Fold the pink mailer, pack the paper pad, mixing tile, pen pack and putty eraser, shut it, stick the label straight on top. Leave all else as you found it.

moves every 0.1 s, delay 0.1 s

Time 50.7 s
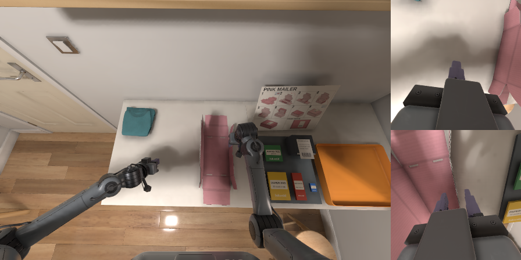C569 R554707314499600499600501496042e560649226 L448706287521586547598479496000e373619210 E500569

R500534508 L488494502506499507500
R500538499 L488494501506499507500
R500531498501500500460 L488494503506499507500
R500517499501500500460 L488494505506498507500
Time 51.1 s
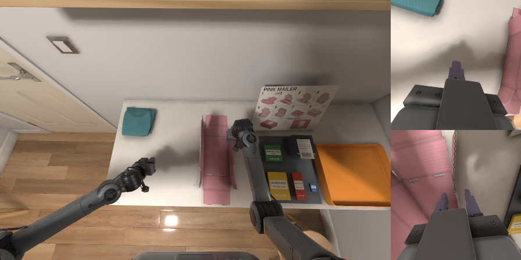C569 R554720318499600499600501496042e562648230 L443703288511583554599490496000e371618209 E500569

R500505499501501500460 L489495504505498506500
R500501494501507500500 L492496502504499505500
R499501488500512500500 L493496502504499504500
R498501483499516500467 L496498500
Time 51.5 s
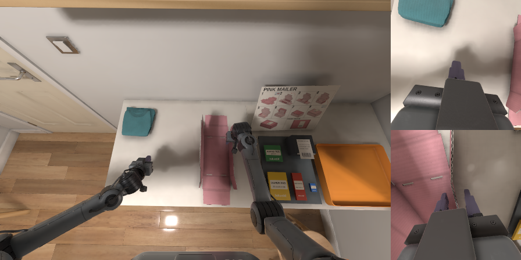C569 R554723316499600500599501489026e561649227 L438701290503580560600499497000e372618208 E500569

R497500480500519500500 L499500500501500501500
R495500477500522500500
R493501474500524500500 L500500500
R490500472500525500500
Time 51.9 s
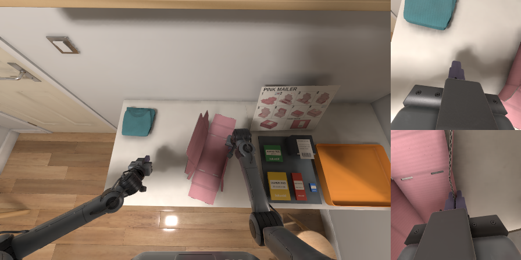C569 R552723307499600500591501459007e560651217 L438701290501579562600500497000e372618208 E500569

R487500470500527500500
R483501468500528500500
R480501468499528500500
R478500469499527500500
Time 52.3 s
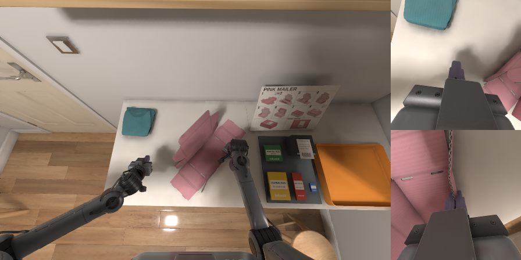C569 R546723293499600500566501425007e559651204 L437701290501579562600500497000e372618208 E500569

R476500470499526500500
R474500472499526500500
R474500475499524500500e504499488
R474500479500522500500e503500492
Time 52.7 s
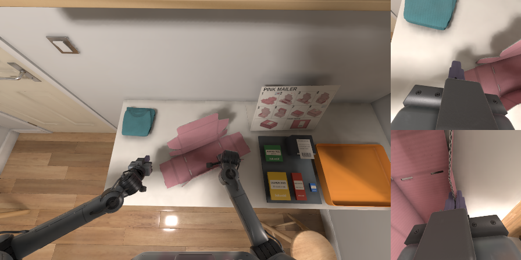C569 R535723280500600500530500405007e560650197 L437701290501579562600500497000e372618208 E500569

R476500481500520500500
R477500484499517500500
R482500489499513500500
R490500495500507500500
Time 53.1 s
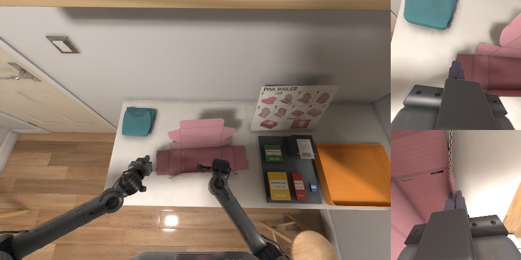C569 R525723273500600500501500400007e559650196 L437700290501579562600500497000e372618208 E500569

R497500498500502500522
hold
hold
hold
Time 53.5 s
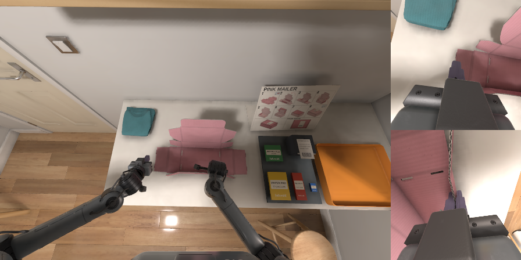C569 R523723272500600500497500400007e559650196 L437700290501579562600500497000e372618208 E500569

hold
hold
R500497500
R499481502
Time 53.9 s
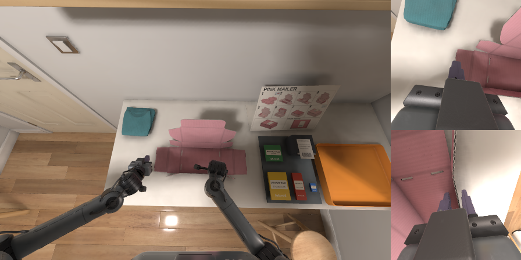C569 R523722272500600500497500400029e559650196 L437700290501579562600500497000e372618208 E500569

R498466504500498500471 L500501501499500499500
R497468508502490501500 L501502508497501496500
R494477512504480501500 L499503516495502492500
R492486513506473501500 L497505523491504487500
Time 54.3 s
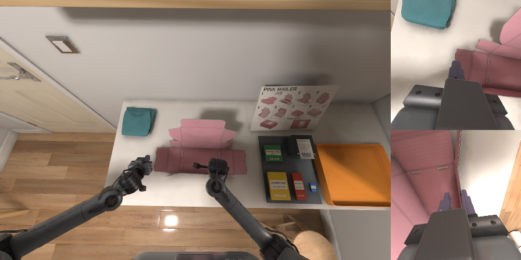C569 R522710274499600502508502400015e570651203 L438701292506580559600496496000e371617210 E500569

R493492514507469502500 L497507528489504483500
R492496515506467502500 L497508529487504482500
R491498515507467501500 L498508529487505482500e508504529
R492498517507468501500 L498507531487504482500e512506532
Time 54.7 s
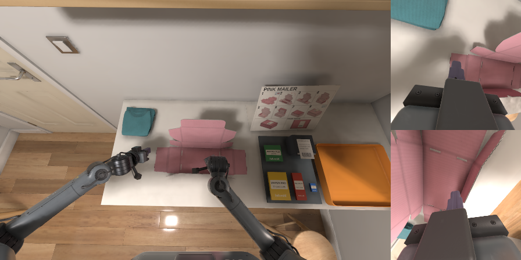C569 R518707280494599510553512416000e565650199 L436704304529585545595471493000e372617219 E500569

R492499517507468502500 L498507530487504482500
R492499516507468502500 L501507527488504483500
R491499516507468501500 L504507525489504484500
R492499516507469501500 L512507521491504487500
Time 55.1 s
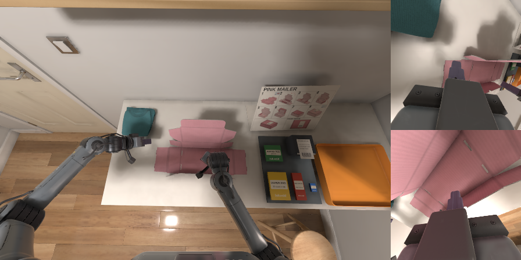C569 R515707288485598515586521453000e555650196 L436708317554580527584445496000e381621236 E500569

R493499515507471502500 L518507517494502491500
R494499511505476501500 L520507509497501496500
R495499508504482501500 L518505503
R497500505502490501500 L510502502
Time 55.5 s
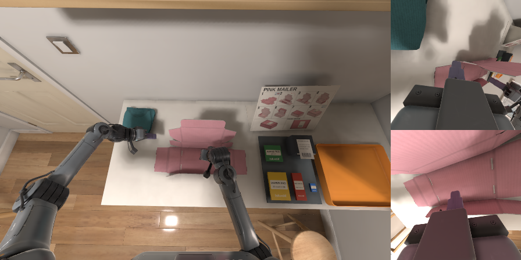C569 R512707294477596516597525493000e547649197 L444711323564575519576436498000e389624245 E500569

L503501500
hold
hold
hold
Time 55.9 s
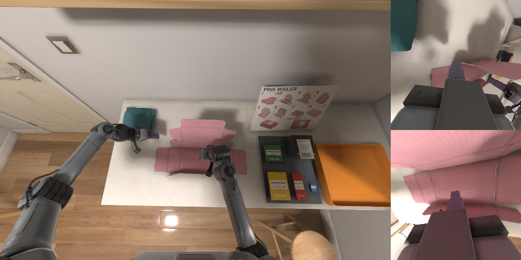C569 R511707294475595516597526499000e546649198 L446711323563575519577436498000e390624245 E500569

hold
R500499501
R500498503 L499499501
hold
hold
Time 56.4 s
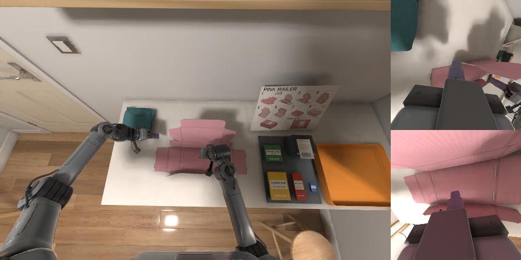C569 R511706295475595516597526499000e546649198 L445711323563575519577436498000e390624245 E500569

hold
R502512498 L506502498
R505525497501500499500 L512503497
R507535495 L517504495
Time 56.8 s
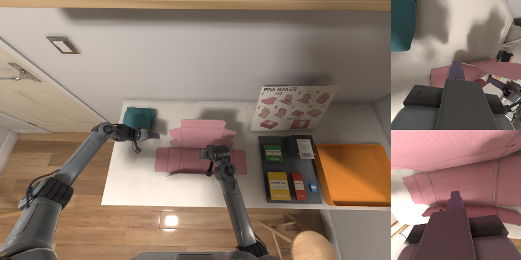C569 R512712295475596516597525499000e547649198 L448712323563575519577436498000e391625245 E500569

R506540495 L518503495
R503537497 L512502497
R502531499
R501520500
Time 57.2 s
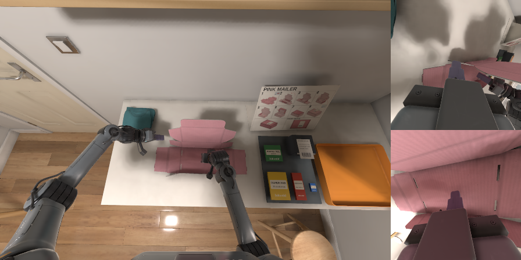C569 R514728293476596516597525499000e547649200 L453713321563575519577436498000e392627244 E500569

R501512499 L502502501
R502513496 L514517504
R503516495 L527531508
R503515494 L531534508
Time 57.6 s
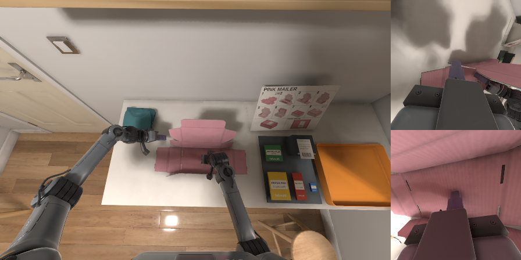C569 R514732293475595517597525500000e547649200 L459720323564575519577436498000e399629248 E500569

L524528506
L513517496
L503506486
R503514495 L499504474500499502500
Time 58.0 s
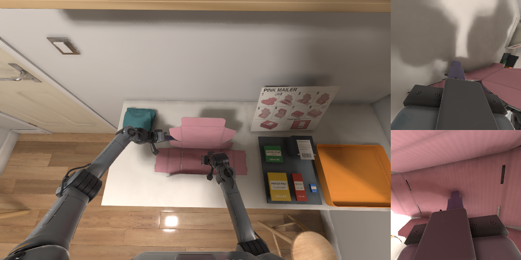C569 R514732293475595517597526499000e547649199 L464726324563575520577436498000e407632250 E500569

R503514496 L498504467502498503500
L496499474505496502500
R503514496 L496496480507495503500e476503465
L501496479508495511500
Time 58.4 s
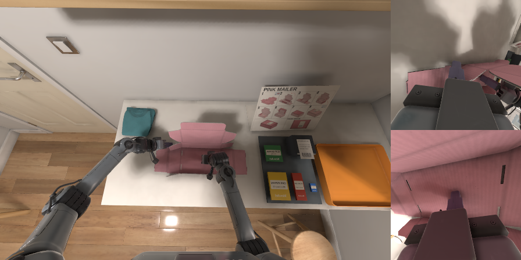C569 R514731293474595516597526499000e547649200 L463727313558576528580440498000e397634235 E500569

R502514496 L506496477508495520500
R502514495 L515496475502498528500e500502493
L520496474496501534500e518506514
L526494481494502532500
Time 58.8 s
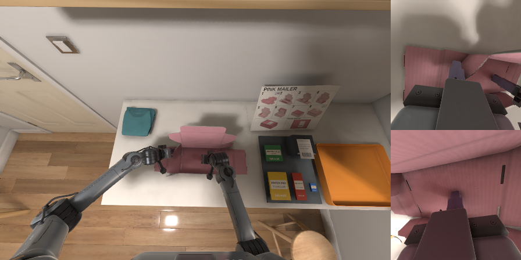C569 R514731293475595517597526499000e547649200 L468725303524592532597476498000e397636231 E500569

R502514494 L530496484493502526500
L529497491499501515500
R502515494 L526498496507500506500
R502515493 L523500501509500502500
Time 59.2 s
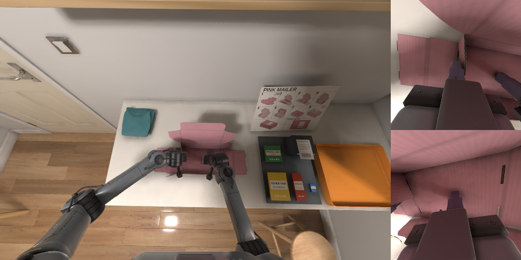C569 R514731293475595517597526499000e547649200 L480724298501595531600500498000e409640237 E500569

L524500507509500500500
L521500511507500499500
R503515493 L517500512504501499500
L512500512502501500500
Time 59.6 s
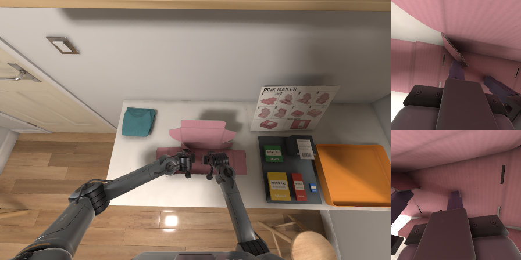C569 R514731293475595517597526500000e547649199 L489724303501591541600500497000e414639243 E500569

L507500509502500500500e508498510
L503500504
hold
hold
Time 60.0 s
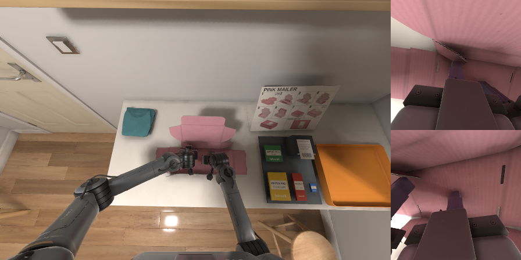C569 R514731293474595517597526500000e547649199 L491723306501591542600500497000e416638246 E500569

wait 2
L500501497
L493501488498500500500
R502515493 L484501479496500500500
L476501480493500500500
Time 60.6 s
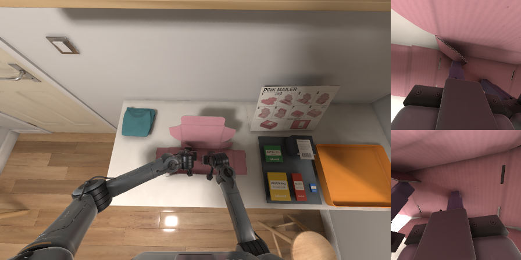C569 R514731293474595517597526499000e547649199 L488723302501592540600500497000e413639243 E500569

R503515494 L474501486491500500500
L475501493490500500500
L476501498490500501500e499503491
L478500502
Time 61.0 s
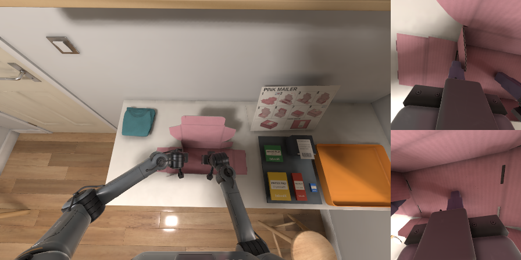C569 R514731293475595517597526499000e547649200 L477724298501596527600500497000e409640236 E500569

L476500502499500500500
L472502490499500500500
L469503478496500500500
L465503470493500500500
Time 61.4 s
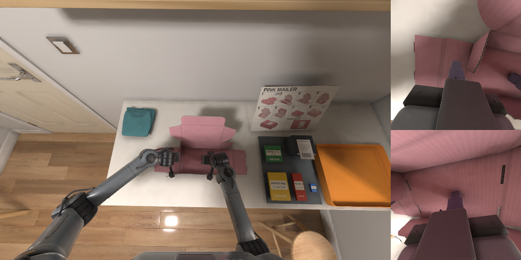C569 R514731293474595517597526499000e547649200 L464724295501597523600500497000e401638231 E500569

L462503467493500500500e476492481
L466504461493500501500e475490480
L473505456494500501500e477490478
L487506452
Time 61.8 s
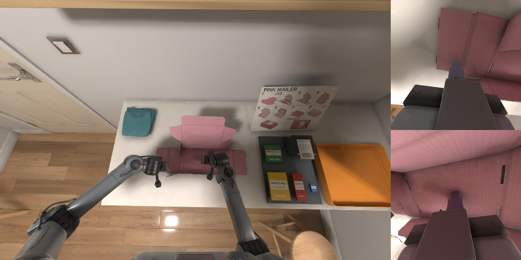C569 R514731293474595517597526500000e547649200 L450725278500599513600500497000e390634221 E500569

L499506450
L516507458499500500500
L529507472
L537506488
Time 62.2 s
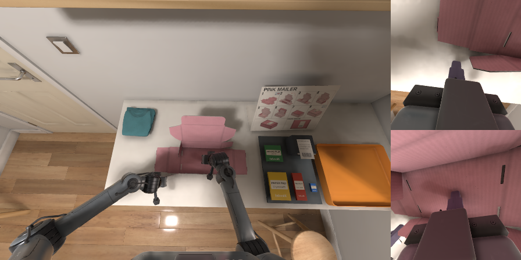C569 R514731293475595517597526500000e547649200 L455728261500599512600500497000e389634214 E500569

L535506498
L522503507
L506501511
L495499518e503501509
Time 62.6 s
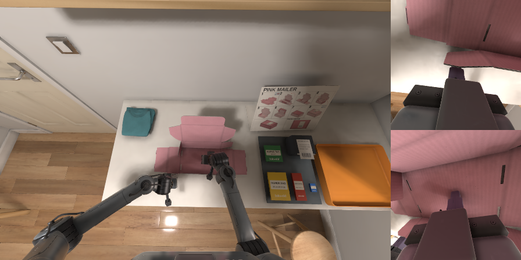C569 R514731293474595517597526499000e547649200 L465730264500599512600501497000e397639216 E500569

R503515493 L492497524
L494495524
L497495519
R502515493 L502495518499500500500
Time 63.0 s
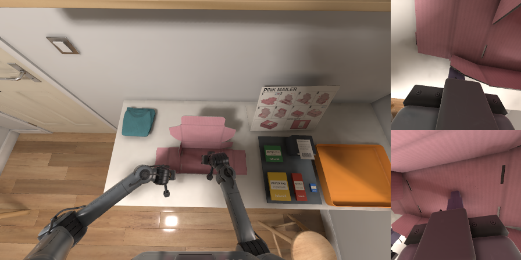C569 R514731293474595517597526500000e547649199 L463728274500599512600500497000e399640220 E500569

L507495519498500500500
L514494521497499500500
R502515494 L519493521496499500500
L525493518496500500500
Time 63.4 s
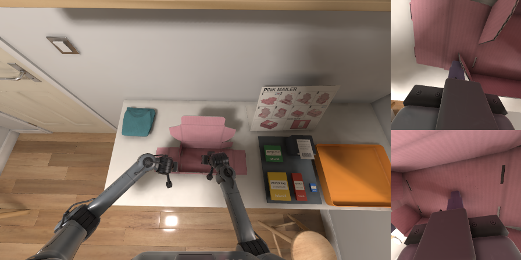C569 R514731293475595517597526499000e547649200 L468725283500600508600500498000e410644226 E500569

L529495512e531505519
R502514495 L529498506
L524500501
L515500498499500500500
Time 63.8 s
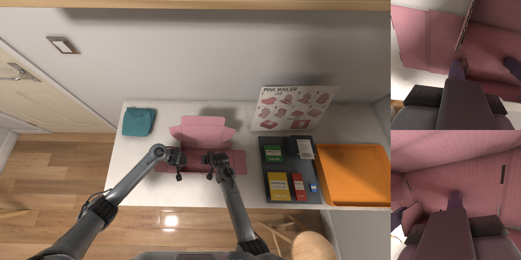C569 R514731293475595517597526499000e547649200 L480724287500600506600500498000e421645232 E500569

L506500498
hold
hold
hold
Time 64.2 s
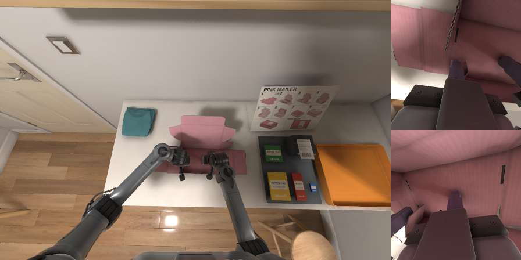C569 R514731293475595517597526499000e547649200 L481723287500600505600500498000e422646232 E500569

hold
L500501498
L500501497
hold
L500501498
hold
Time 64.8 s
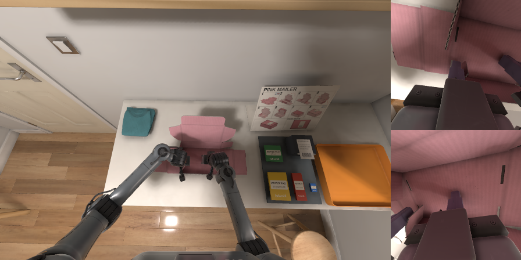C569 R514731293475595517597526499000e547649200 L481724287500600505600500498000e422646232 E500569

hold
R502514496 L510500494
L520500488
R503514496 L522501484
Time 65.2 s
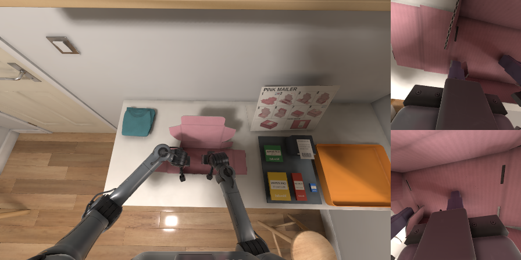C569 R514731293475595517597526499000e547649200 L484724285500600505600500497000e424646231 E500569

L515501484
L510500486
L507499489
L503500493
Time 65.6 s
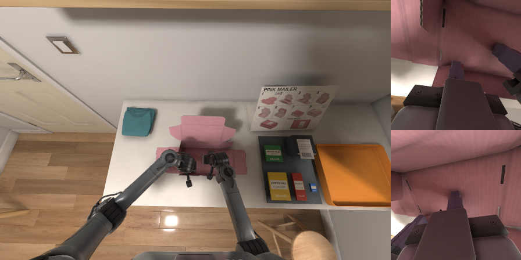C569 R514731293475595517597526499000e547649200 L490724279500600505600500498000e426647228 E500569

hold
hold
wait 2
L499501501
L492501510
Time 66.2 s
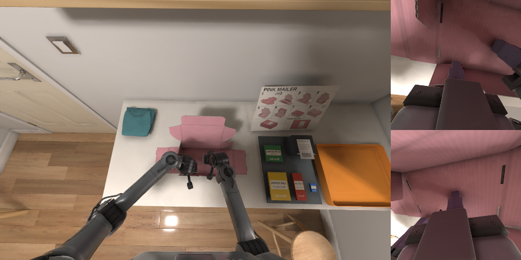C569 R514731293475595517597526499000e547649200 L490724278500600505600500498000e426647228 E500569

L484500519
R502514495 L478500519e490495510
R503515495 L475500514
R503515494 L475500507
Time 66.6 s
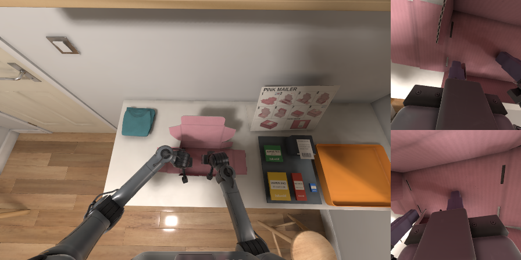C569 R514731293475595517597526499000e547649200 L481724286500600505600500498000e422646232 E500569

L477500500
L477501497
L477498496
L486483497
